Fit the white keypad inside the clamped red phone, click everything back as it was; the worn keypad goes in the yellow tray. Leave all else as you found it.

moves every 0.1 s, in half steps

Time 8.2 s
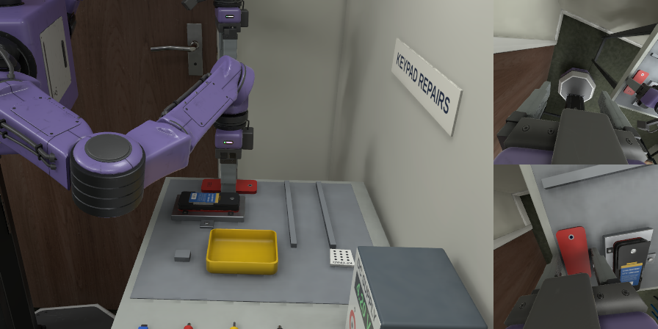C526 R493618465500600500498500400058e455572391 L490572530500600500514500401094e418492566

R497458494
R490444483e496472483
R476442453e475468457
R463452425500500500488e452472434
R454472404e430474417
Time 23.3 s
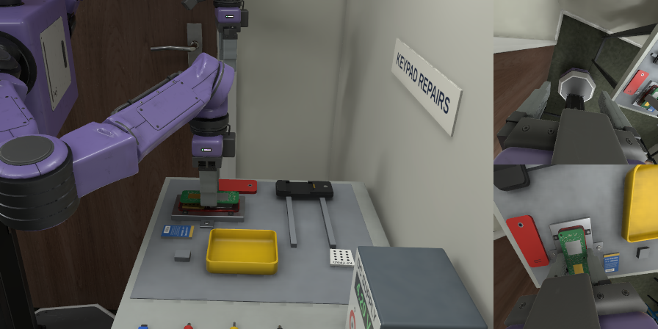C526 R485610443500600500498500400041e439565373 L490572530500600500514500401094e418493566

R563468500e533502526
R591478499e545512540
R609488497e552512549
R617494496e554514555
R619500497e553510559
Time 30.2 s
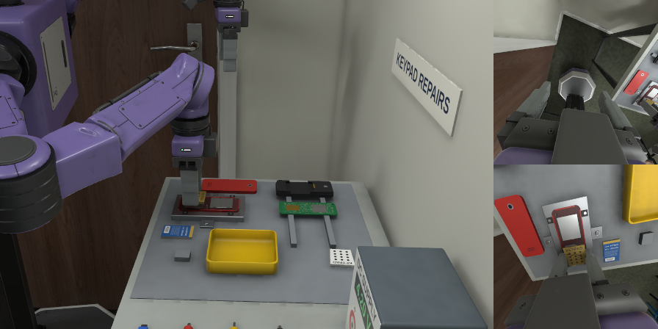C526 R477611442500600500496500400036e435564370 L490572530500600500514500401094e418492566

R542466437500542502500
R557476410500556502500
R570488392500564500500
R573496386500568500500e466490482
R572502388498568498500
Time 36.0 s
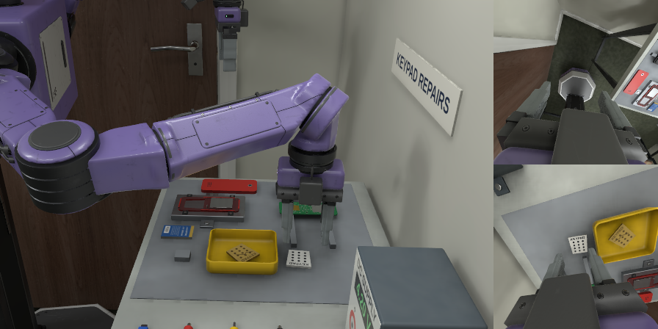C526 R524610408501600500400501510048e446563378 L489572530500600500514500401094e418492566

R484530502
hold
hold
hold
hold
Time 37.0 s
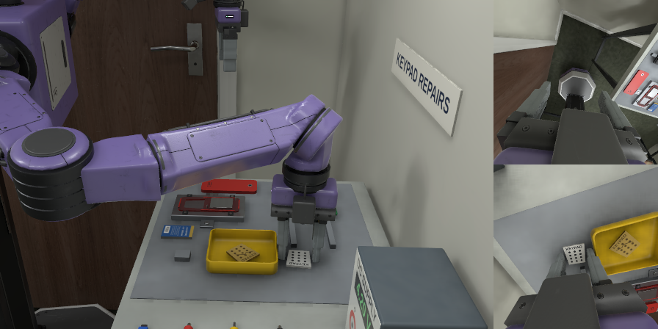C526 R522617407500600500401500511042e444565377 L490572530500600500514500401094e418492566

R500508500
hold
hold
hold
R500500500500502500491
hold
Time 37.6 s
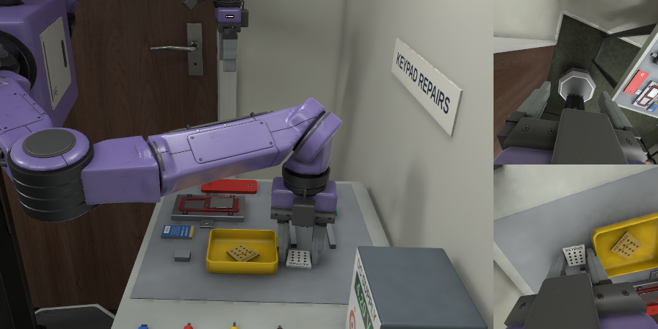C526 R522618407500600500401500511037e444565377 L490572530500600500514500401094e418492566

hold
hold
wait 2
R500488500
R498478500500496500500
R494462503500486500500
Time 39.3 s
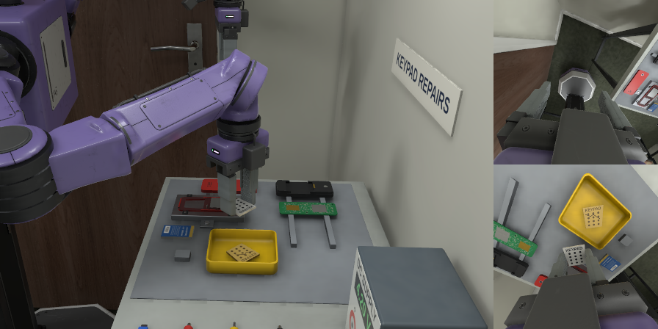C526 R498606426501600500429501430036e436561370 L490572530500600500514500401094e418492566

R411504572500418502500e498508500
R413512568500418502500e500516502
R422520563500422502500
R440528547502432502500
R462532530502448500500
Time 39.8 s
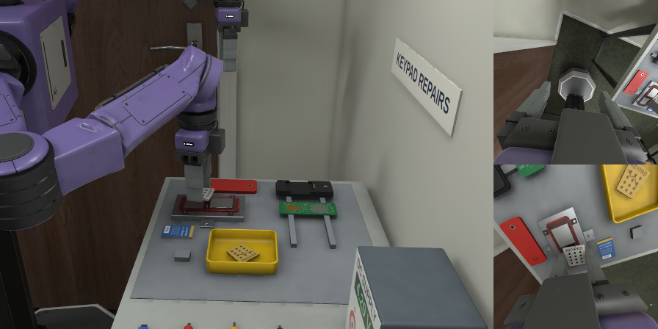C526 R479608441500600500484500401036e435564370 L490572530500600500514500401094e418492566

R480530516502468500500
R491524505
hold
hold
hold
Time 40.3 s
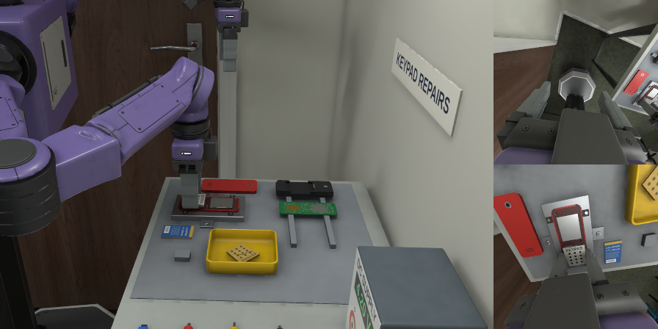C526 R476613443500600500498500400036e435566370 L490572530500600500514500401094e418492566

hold
R500504500
R500506502
R500508502
R500508502
R500508500
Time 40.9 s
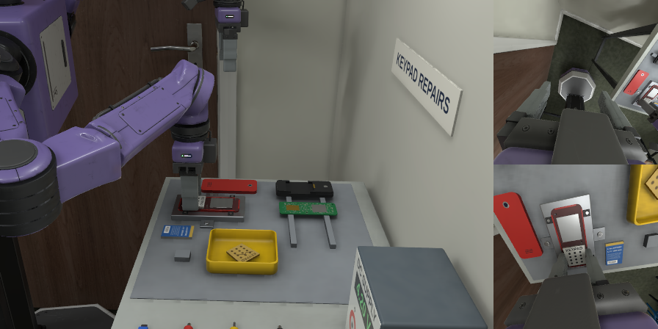C526 R476614443500600500498500400036e435566370 L490572530500600500514500401094e418492566

R500506500
R500504500
R500504500
hold
R500504500500498500500
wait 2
R500502500
R500500500
R500500498500500500500
hold
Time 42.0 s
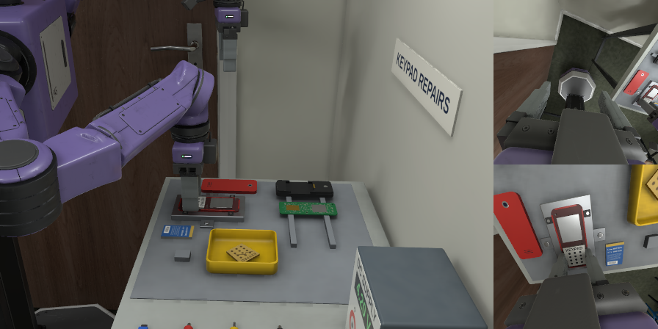C526 R476615443500600500499500400036e435566370 L490572530500600500514500401094e418492566

R500502498
R500504500
hold
hold
R500502500
hold
R502500500
R502502500
hold
R500504500
hold
R500506500
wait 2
R500502500
hold
R500500500
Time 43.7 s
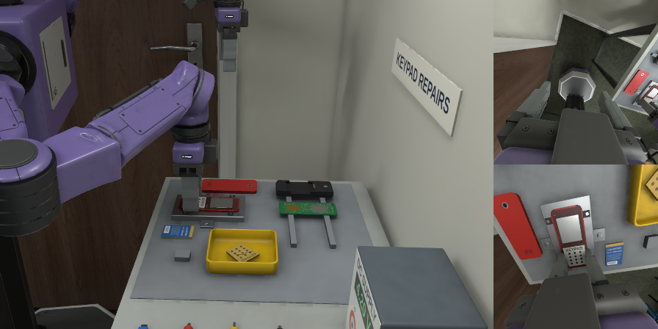C526 R476615443500600500498500400036e435566370 L490572530500600500514500401094e418492566

R500502500
hold
R500504500
hold
hold
R500502500
R500500502
hold
hold
R500502500
R500504500
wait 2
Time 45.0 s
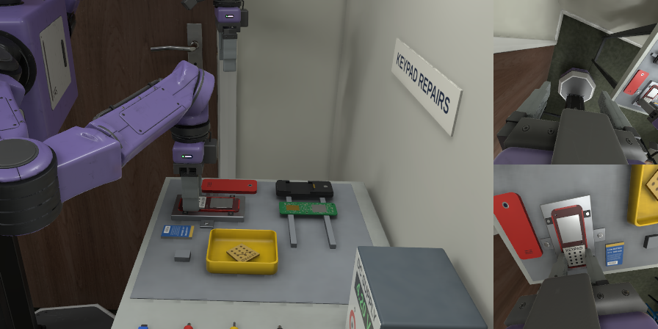C526 R476615443500600500499500400036e435566370 L490572530500600500514500401094e418492566

R500502500
R500500500
hold
hold
R500502500
R500504500
hold
hold
R500502500
R500500500
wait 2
R500502498
R500504498
Re498508500
hold
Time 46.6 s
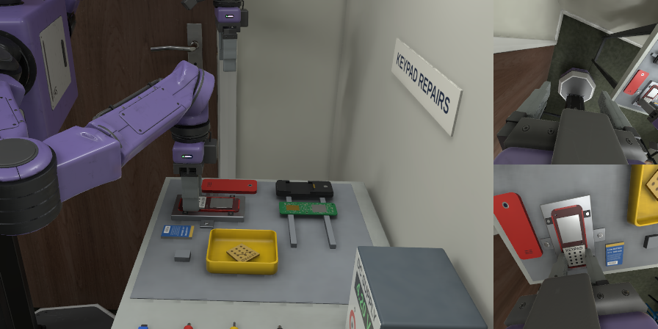C526 R476615443500600500498500400036e435566370 L490572530500600500514500401094e418492566

hold
R500504500
hold
hold
R500500500
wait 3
R500500500500500500511
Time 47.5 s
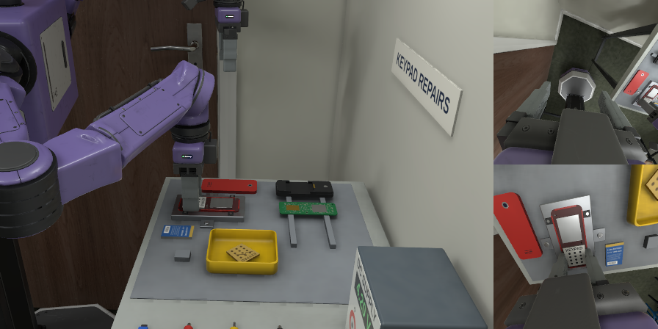C526 R476615443500600500499500400036e435567370 L490572530500600500514500401094e418493566

hold
hold
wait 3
R500492500
R502484500
R516466500
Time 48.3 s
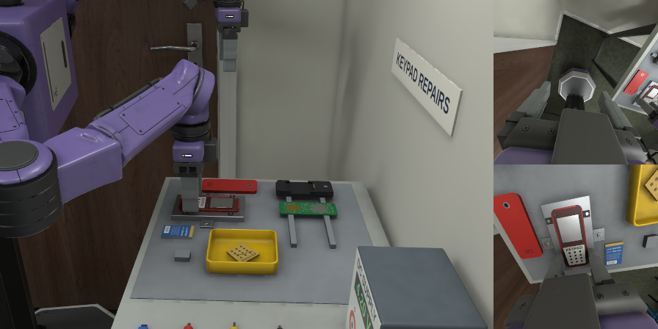C526 R476613443500600500499500400047e435566370 L490572530500600500514500401094e418493566

R538454499
R575456497
R609468497500500500507e553508541
R631484498e564516554
R639494497e567518563
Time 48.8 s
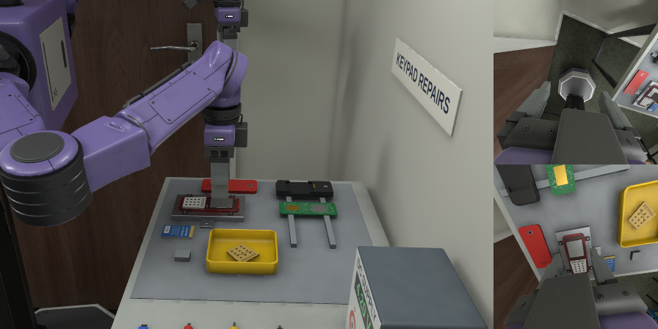C526 R493606442500600500499500400054e444566376 L490572530500600500514500401094e418493566

R643498498e566516569
R641502497e565516577
R637510499e562516582
R627520498e554514581
R595532498498502498500e538516565
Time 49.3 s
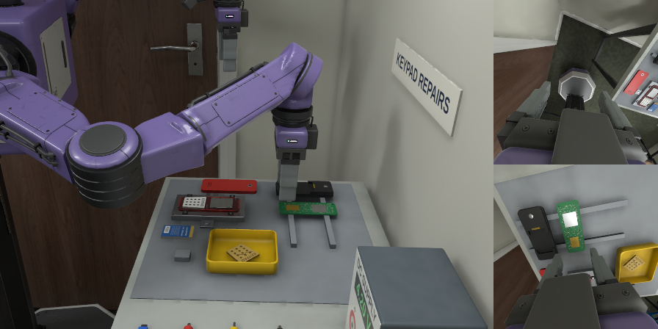C526 R522607442499600500499500400054e457569392 L490572530500600500514500401094e418493566

R561538497e521518543
R528530499
hold
hold
hold
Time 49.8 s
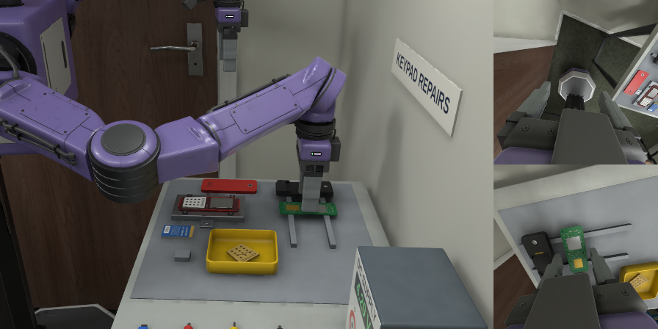C526 R530612442500600500498500400054e460571398 L490572530500600500514500401094e418493566

hold
R502508498
R502516498
R500522498
R500522500
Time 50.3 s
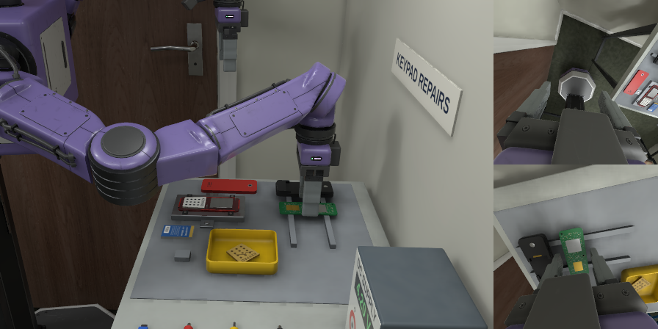C526 R530614442500600500498500400054e460572398 L490572530500600500514500401094e418493566

R500516500
hold
hold
hold
R500500500502498500484
hold
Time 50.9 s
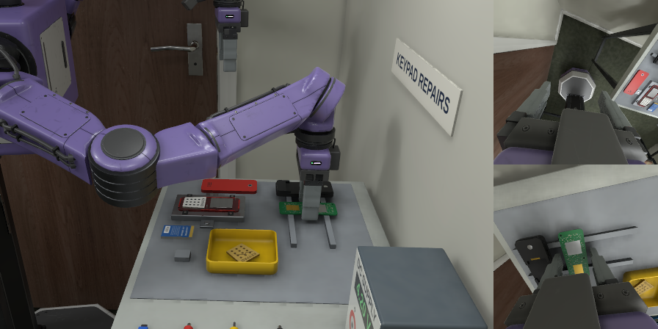C526 R530616442500600500498500400049e459573398 L490572530500600500514500401094e418493566

R500500500500500500500
hold
hold
hold
R500490500
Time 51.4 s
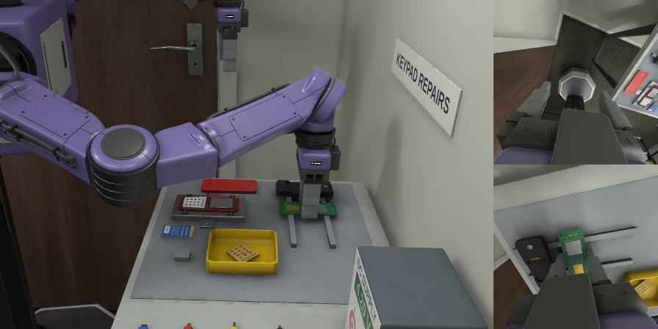C526 R530616442500600500498500400041e459573398 L490572530500600500514500401094e418493566

R498480502
R488462501e499488492
R474452501e492486481
R443450501e479484459
R415460502e467482441
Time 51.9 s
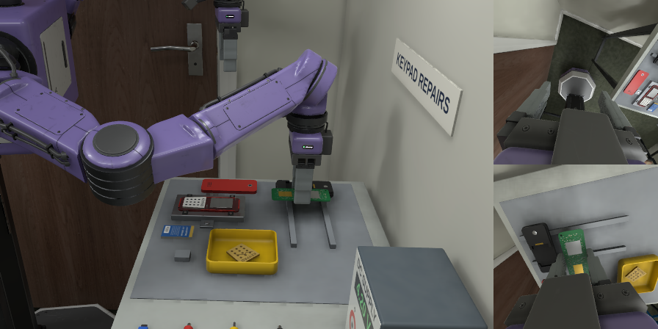C526 R524608442500600500498500400041e458570395 L490572530500600500514500401094e418493566

R391474501e454486430
R379488501e447486427
R375496503e446486433
R374502505e445486439
R377508503e444490445
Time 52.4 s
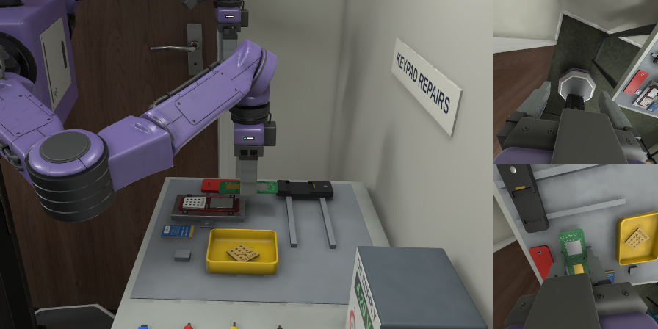C526 R500606442501600500498500400041e448567380 L490572530500600500514500401094e418493566

R385516504e447494453
R411526501
R439534503
R468532500
R486524500
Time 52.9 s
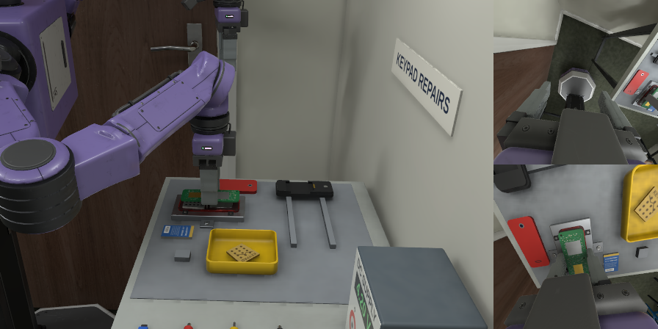C526 R485611443500600500498500400041e439567373 L490572530500600500514500401094e418493566

R496514500
hold
hold
hold
R500502502
R500506502
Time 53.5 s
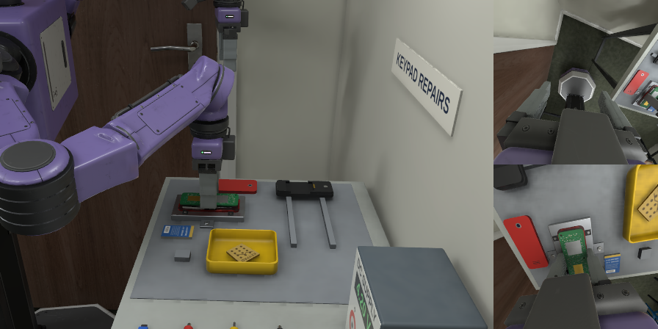C526 R484612443500600500498500400041e439567373 L490572530500600500514500401094e418493566

R500508502
R500508500
R500506500
R500506500
hold
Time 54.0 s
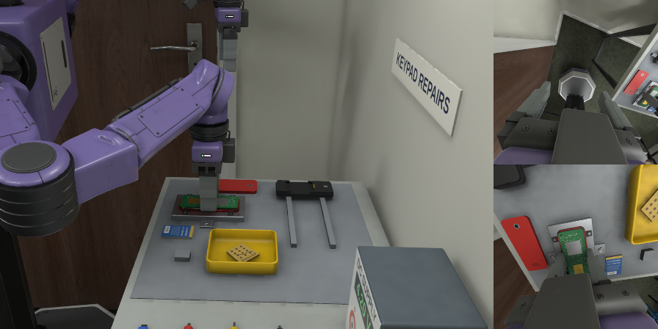C526 R484614443500600500498500400041e439568373 L490572530500600500514500401094e418493566

hold
R500502500500500500511
hold
hold
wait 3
R500490500
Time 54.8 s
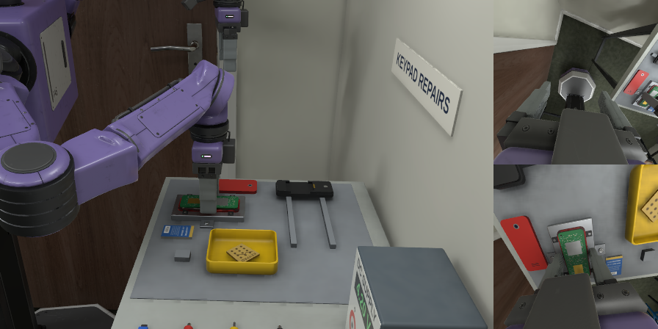C526 R484614443500600500498500400052e439568373 L490572530500600500514500401094e418493566

R502478500
R513464506
R533456512
R564462524e549504540
R593474534500500500508e563512558
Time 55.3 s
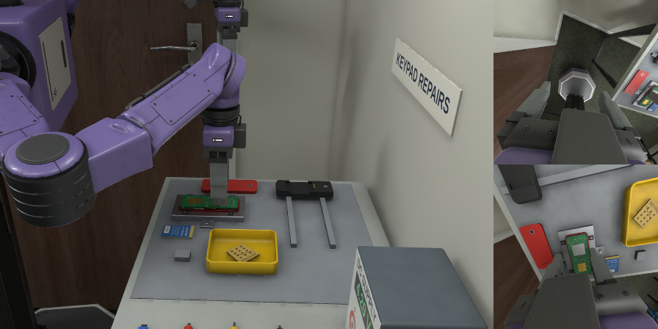C526 R491607445500600500498500400055e443566376 L489572530500600500514500401094e418493566

R612486540e572516573
R620494543e571512581
R620498543e568510589
R620500543e561506592
R616506541e555506595
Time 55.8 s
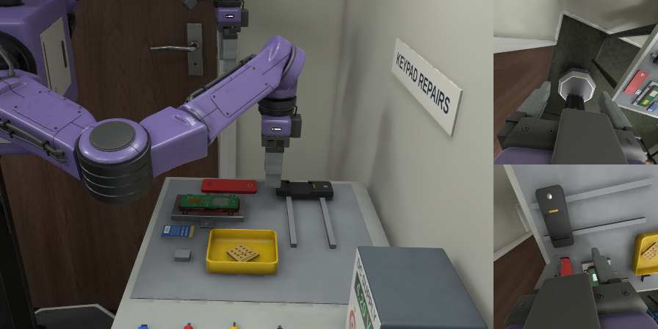C526 R513606453499600500498500400060e458569393 L490572530500600500514500401094e418493566

R606512537e547506594
R581520530e533508577
R554522521e520508553
R529518510e509508527
hold
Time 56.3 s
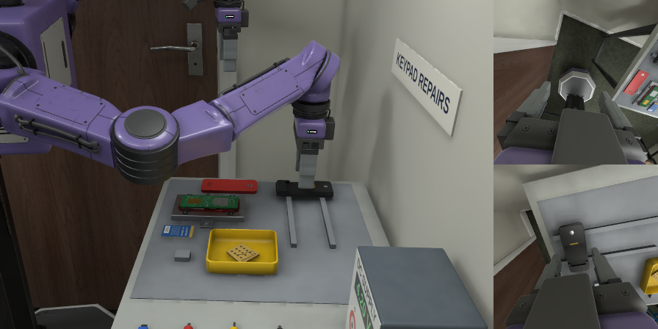C526 R530609459499600500498500400060e465570408 L490572530500600500514500401094e418493566

hold
hold
hold
R500512500
R500524500
R500532500
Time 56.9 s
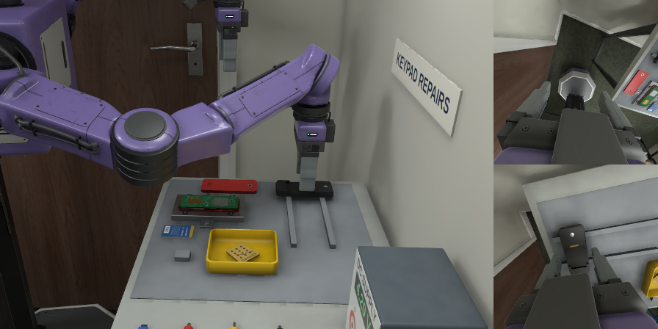C526 R530611459500600500498500400060e465571409 L490572530500600500514500401094e418493566

R500530500
R500522500
hold
hold
hold
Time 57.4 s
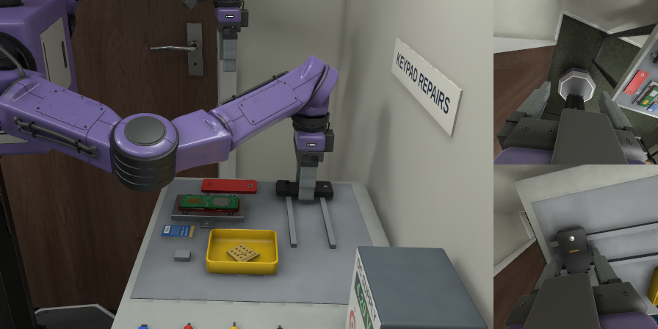C526 R530615459500600500498500400060e464573408 L490572530500600500514500401094e418493566

R500500500500500500476
hold
hold
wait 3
R500490500
R498480500e498496498
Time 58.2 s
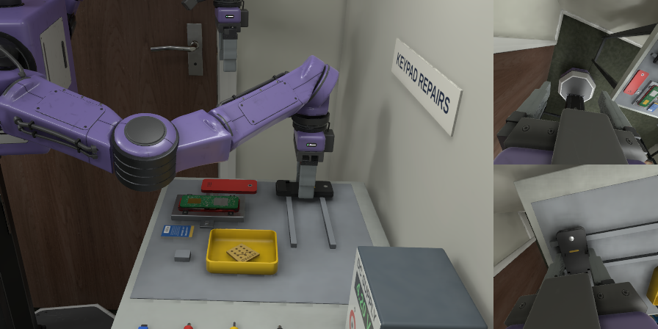C526 R530615459500600500498500400047e464572408 L490572530500600500514500401094e418493566

R486462496e498490488
R471452490e493486473
R440454478e479484441
R413464469e466486419
R390480462e452488403
